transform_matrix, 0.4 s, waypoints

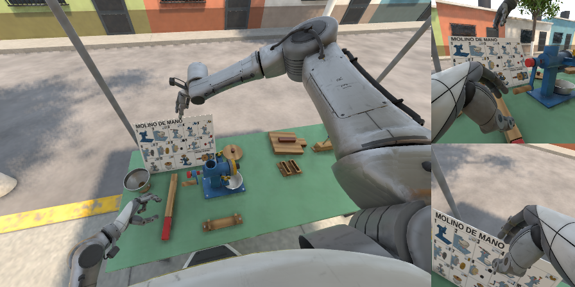R 733 44 325, -20 38 -91, 98 9 -18, 39, tips 14 22 134, 25 78 135, 7 77 135, -10 43 71. L 368 193 122, 16 -68 -72, -93 14 -34, 46, tips 13 -19 134, 26 -82 136, 7 -82 135, -11 -44 71. Base. Head -12 49. Camera 131 -14 760, 64 -13 -75, -20 -98 0
right matrix: -0.013 0.980 -0.198 0.733 0.923 0.088 0.375 0.044 0.385 -0.178 -0.905 0.325; gripper: 0.039; thumb: 0.014 0.022 0.134; index: 0.025 0.078 0.135; middle: 0.007 0.077 0.135; ring: -0.010 0.043 0.071
left matrix: -0.333 -0.929 0.162 0.368 -0.721 0.140 -0.678 0.193 0.608 -0.342 -0.717 0.122; gripper: 0.046; thumb: 0.013 -0.019 0.134; index: 0.026 -0.082 0.136; middle: 0.007 -0.082 0.135; ring: -0.011 -0.044 0.071
base: 0.000 0.000 0.000
head: -0.201 0.852

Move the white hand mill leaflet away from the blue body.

right matrix: 0.144 0.905 -0.401 0.787 0.941 0.000 0.337 0.079 0.305 -0.426 -0.852 0.295; gripper: 0.036; thumb: 0.014 0.024 0.134; index: 0.025 0.076 0.135
left matrix: -0.333 -0.929 0.162 0.369 -0.721 0.141 -0.678 0.193 0.607 -0.342 -0.717 0.121; thumb: 0.013 -0.020 0.134; index: 0.026 -0.082 0.135; middle: 0.007 -0.082 0.136
head: -0.200 0.853
